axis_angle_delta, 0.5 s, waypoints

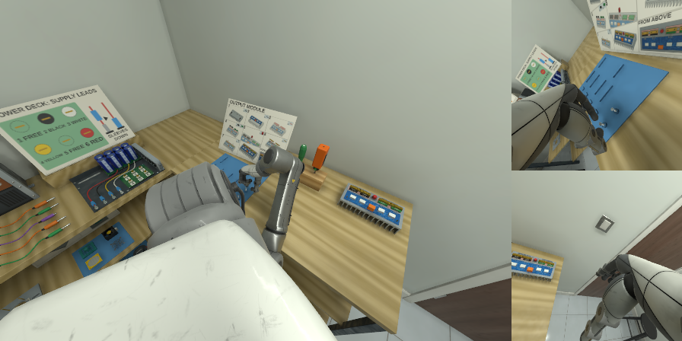R 560 -47 405, 0 0 -100, 100 0 0, 104, tips 9 -10 133, 25 112 135, 7 113 135, -11 113 131. L 281 504 88, -21 -9 -97, 33 -94 2, 7, tips 17 -34 122, 18 -68 124, 7 -47 79, -11 -43 71. Base. Head 63 45. Camera 92 73 660, 32 63 -70, 89 -46 0

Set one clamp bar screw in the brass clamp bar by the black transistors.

right position: 0.0 0.0 0.0
left position: -3.8 2.9 -2.9; rotation: 0.01 0.39 0.92 8.1; gripper: 0.7; thumb: 0.1 -0.1 0.0; index: 0.0 0.0 0.0; middle: 0.0 -0.1 0.0; ring: 0.0 0.0 0.0
base: 0.0 0.0 0.0
